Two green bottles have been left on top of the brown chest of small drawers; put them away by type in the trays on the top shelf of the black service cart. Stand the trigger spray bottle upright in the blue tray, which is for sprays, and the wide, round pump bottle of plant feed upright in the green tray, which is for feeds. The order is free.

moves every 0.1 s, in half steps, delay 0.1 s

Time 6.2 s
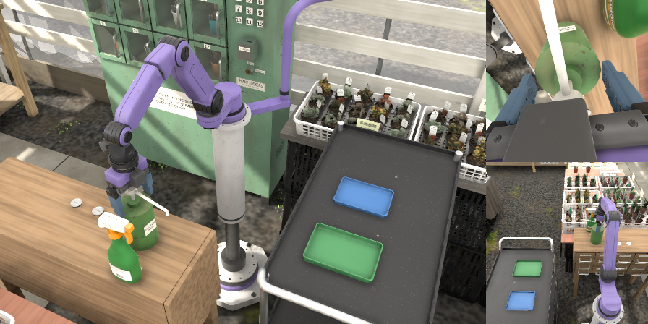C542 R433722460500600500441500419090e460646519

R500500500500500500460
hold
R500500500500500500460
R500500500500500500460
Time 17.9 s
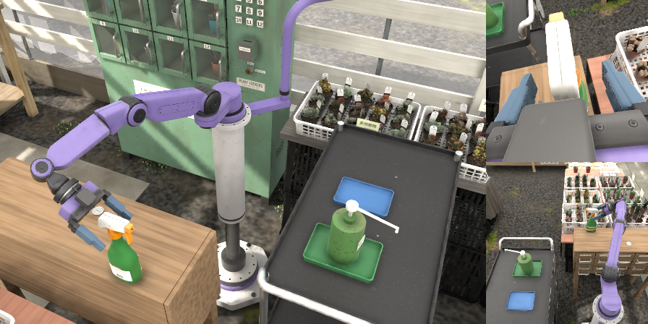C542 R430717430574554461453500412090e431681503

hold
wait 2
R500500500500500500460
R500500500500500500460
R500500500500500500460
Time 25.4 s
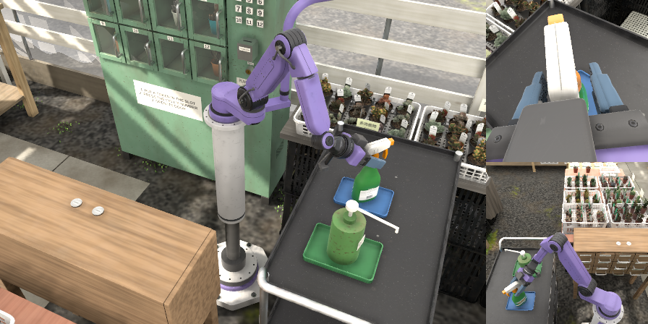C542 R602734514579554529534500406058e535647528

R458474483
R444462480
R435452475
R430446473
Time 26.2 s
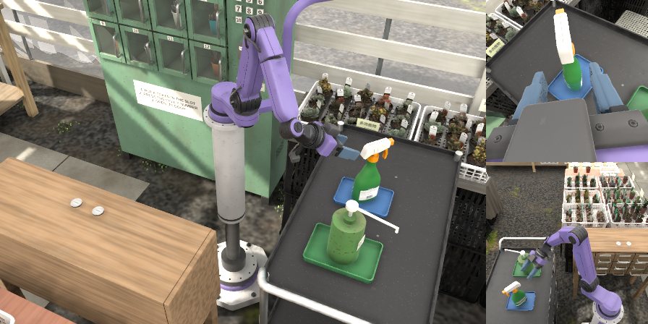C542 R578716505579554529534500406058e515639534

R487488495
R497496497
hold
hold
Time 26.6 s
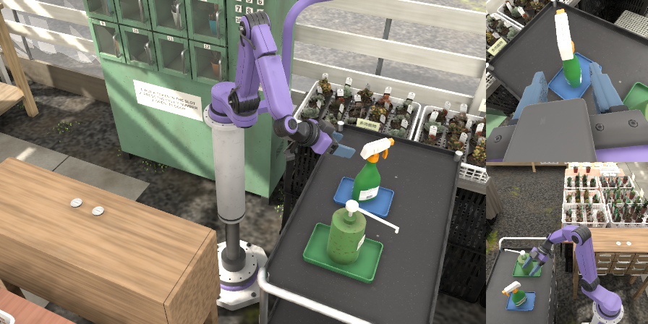C542 R576713504579554529534500406058e512638535

R501500502
hold
hold
hold
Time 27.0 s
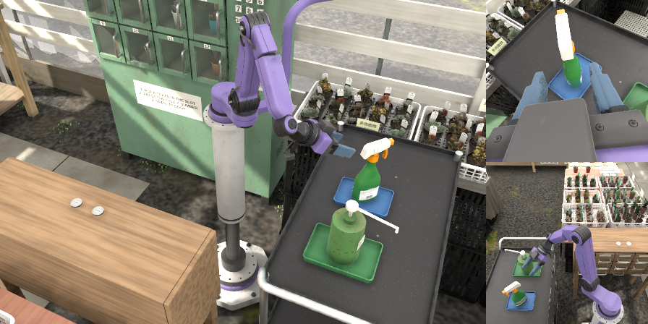C542 R576713504579554529534500406058e512638535

hold
hold
hold
hold
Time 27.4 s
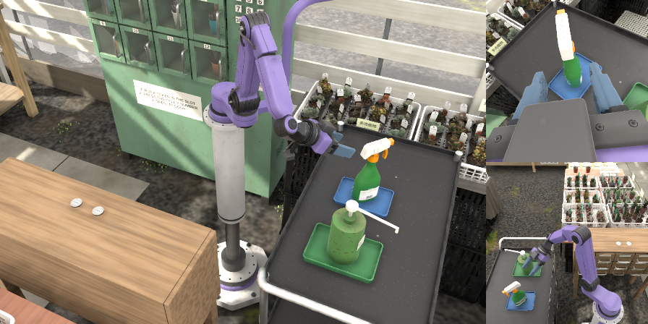C542 R576713504579554529534500406058e512638535

done
